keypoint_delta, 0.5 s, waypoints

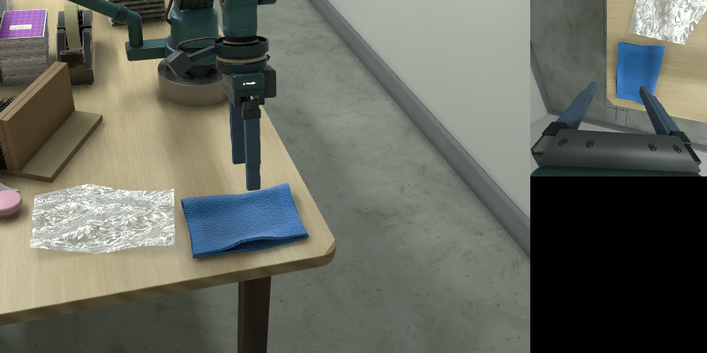R -8 517 699, 6 97 -23, -23 23 94, 80. Camera 641, 2 61 80, 100 -4 0

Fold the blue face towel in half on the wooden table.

done
